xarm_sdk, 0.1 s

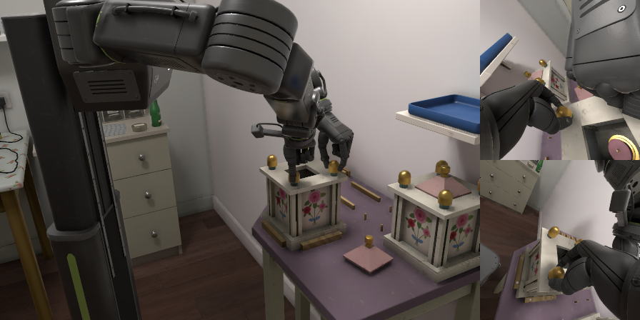R 393 -40 176, 0 -1 -100, 7 100 -1, 10, tips 13 24 104, 13 55 105, 6 37 56, -8 34 51, -18 33 45. L 487 7 176, 0 0 -100, -75 66 0, 8, tips 16 -25 104, 13 -55 105, 5 -37 56, -8 -33 50, -18 -33 45. Base. Camera 352 -877 555, -8 92 -37, 100 6 -6
right.set_servo_cartesian([393.2, -40.0, 176.4, -179.7, -0.2, 175.7])
right.set_gripper_position(102)
right.move_thumb(13.2, 23.7, 104.3)
right.move_index(12.9, 54.9, 105.0)
right.move_middle(5.7, 37.0, 55.7)
right.move_ring(-8.3, 33.7, 50.8)
right.move_little(-17.7, 33.1, 45.4)
left.set_servo_cartesian([487.2, 7.3, 175.6, 179.8, 0.0, -131.6])
left.set_gripper_position(89)
left.move_thumb(15.6, -24.9, 104.2)
left.move_index(12.5, -55.1, 104.9)
left.move_middle(5.5, -36.9, 56.0)
left.move_ring(-8.0, -33.3, 50.2)
left.move_little(-17.7, -33.4, 44.9)
base.move(0.0, 0.0, 0.0)

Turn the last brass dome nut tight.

right.set_servo_cartesian([393.8, -40.1, 176.9, -179.7, -0.2, 175.7])
right.set_gripper_position(0)
right.move_thumb(14.2, 39.7, 99.3)
right.move_index(15.3, 40.9, 100.1)
right.move_middle(5.7, 37.0, 54.6)
right.move_ring(-8.3, 33.7, 48.8)
right.move_little(-17.5, 33.6, 43.7)
left.set_servo_cartesian([487.5, 6.6, 176.0, 179.7, 0.0, -137.2])
left.set_gripper_position(0)
left.move_thumb(13.4, -37.7, 100.2)
left.move_index(14.6, -41.7, 100.6)
left.move_middle(5.5, -36.9, 53.9)
left.move_ring(-8.0, -33.8, 48.2)
left.move_little(-17.7, -34.3, 43.2)
base.move(0.1, 0.1, 0.0)
